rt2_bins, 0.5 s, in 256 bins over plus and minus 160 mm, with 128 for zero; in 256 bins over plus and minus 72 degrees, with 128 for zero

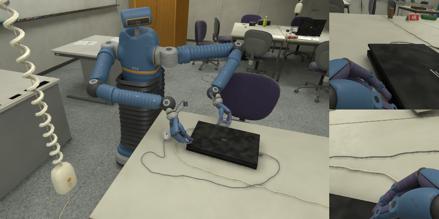R 634 565 791, -8 75 -66, 96 -11 -24, 0, tips 15 31 144, 18 52 141, 0 33 80, -11 31 70. L 419 704 778, 75 -7 -65, -9 -100 0, 19, tips 16 -16 144, 15 -67 142, 6 -34 81, -9 -31 70. Camera 1554 717 1525, -82 -27 -51, -32 95 1

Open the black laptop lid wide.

0 128 128 128 128 128 128 255 128 140 127 134 109 121 132 128 126 129 129 126 135 127 130 134 127 128 218 128 128 127 128 128 128 128 128 129 128 128 128
